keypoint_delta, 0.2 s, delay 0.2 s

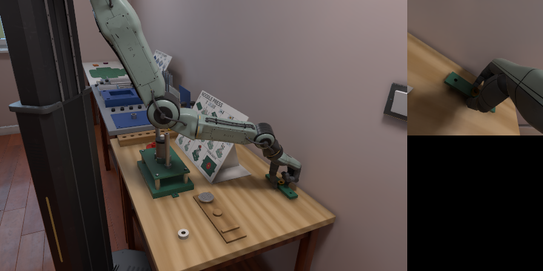R 319 617 949, 0 100 0, 93 0 36, 19, tips 19 28 149, 20 81 151, 8 52 89, -13 48 80. Base. Camera 1397, 1 40 91, 100 -3 0

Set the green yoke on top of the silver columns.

R500497500516501506484501494t502520495i503481495m500500496r500500496 B500500500
